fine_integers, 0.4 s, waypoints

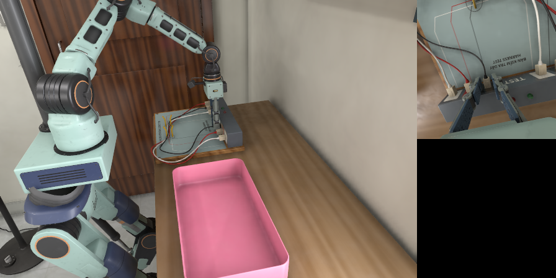R 467 272 65, 0 0 -100, 0 100 0, 29. Base. Camera 293 -805 621, 11 86 -50, 98 -17 -7
46694,27182,6504,-26,31411,-45,2891,0,0,0

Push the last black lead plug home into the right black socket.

44377,25610,14707,-23,31411,-47,2890,10,3,-2
